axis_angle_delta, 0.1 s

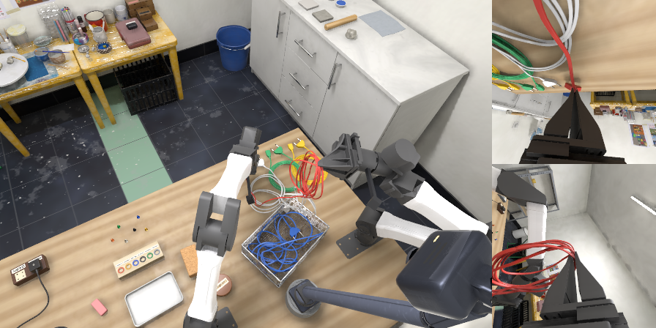R 183 -105 403, 49 82 29, -16 -24 96, 5. L 446 -58 53, 48 -28 -83, 50 86 0, 2. Camera -99 274 1039, 48 -30 -83, -50 -87 2

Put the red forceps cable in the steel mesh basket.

right position: 0.0 0.0 0.0; gripper: 0.4
left position: 0.0 0.0 0.1; gripper: 0.1
